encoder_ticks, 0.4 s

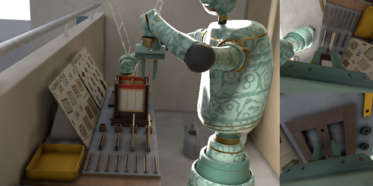R joints 84 44 -97 87 -125 85 108, 528 -268 795, 0 0 -100, -100 -4 0, 29. L joints 113 62 -81 122 154 -131 22, 401 271 1080, 1 -1 -100, 100 4 1, 30. Torso joints 285. Base. Camera 397 1537 1415, 3 -95 -31, -100 -4 4
3007,2553,944,3036,623,3018,3278,29,3328,2756,1132,3435,3798,562,2295,30,285,0,0,2048

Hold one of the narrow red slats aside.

3003,2549,945,3029,624,3015,3275,46,3328,2756,1132,3435,3798,562,2294,30,285,0,0,2048
